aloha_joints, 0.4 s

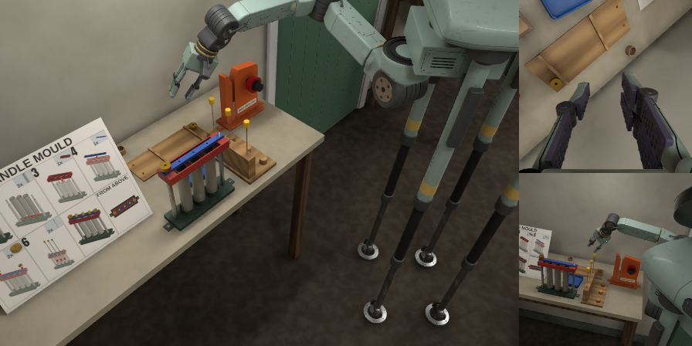R joints 58 104 -81 103 -94 69 -60, 836 -18 210, 51 10 -85, 80 30 52, 38. Torso joints 610. Base. Camera 525 1042 1003, 5 -69 -73, -100 -8 1
[1.019, 1.811, -1.421, 1.799, -1.633, 1.213, -1.053, 0.32, 0.610, 0.000, 0.000, 0.000]

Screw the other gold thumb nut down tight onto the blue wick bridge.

[0.964, 1.793, -1.487, 1.592, -1.485, 1.365, -1.448, 0.32, 0.610, 0.000, 0.000, 0.000]
